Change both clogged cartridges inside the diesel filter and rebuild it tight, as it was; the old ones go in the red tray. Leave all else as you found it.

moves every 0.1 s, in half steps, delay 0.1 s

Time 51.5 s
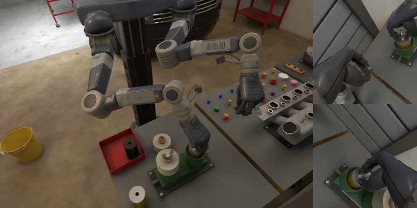C545 R529651349500600500565500424014t514530624i524557625m506559625r490543556l478541551e435618379 L570628370500600500503500600012t514468624i523442625m506441625r490457556l478458550e506596424

hold
R499500502t501507499i499496499m500497499
R499502502t501500500i500499500m500499500
Rt500499500i500502500m500502500
R499498504t500498500i500503500m500503500
R500484504t500497500i500504500m500504500
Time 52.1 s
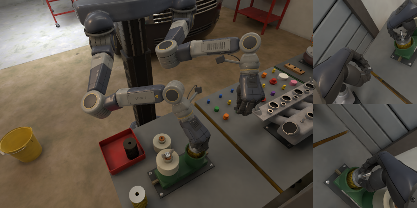C545 R529651349500600500565500424016t514528624i524558626m506560625r490543556l478541551e435618379 L570628370500600500503500600012t514468624i523442625m506441625r490457556l478458550e506596424

R501466503t500493500i500512500m500510500r500499502l500499501
R501440503t500485500i500519500m500517500r500499504l501498505
R498422506t501479500i500524500m500523500l500499504
R484426513t501475500i500525500m500525500r500499506l500499503e496462488
R467444524500502500500t501475499i500525499m501526500l500499504
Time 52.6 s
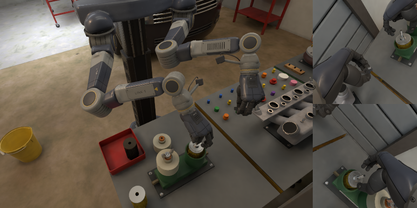C545 R528639349500600500565500424050t514513625i524579626m506578625r490542560l478540554e436613377 L570628370500600500503500600012t514468624i523442625m506441625r490457556l478458550e506596424

R445472537500504500500t500483498i500519498m501520500r500499505l501499504
R428498550500504500500r500500502l501500504
R419510557500504500500r500500502l501500502e432526517
R419516557502504501500e432526521
R424528555502504501500e434534529
